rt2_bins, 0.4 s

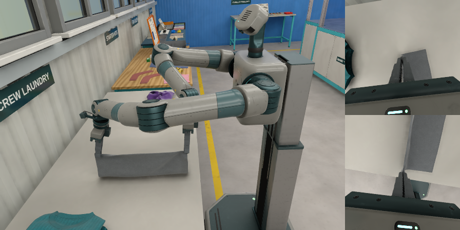R 377 162 965, 8 8 -99, 0 -100 -8, 2. L 802 160 955, 27 -4 -96, -1 -100 3, 6. Base. Camera 361 1100 1632, 7 -89 -46, -100 -4 -6

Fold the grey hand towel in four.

0 128 116 124 134 128 128 255 129 119 122 136 128 131 240 128 128 128
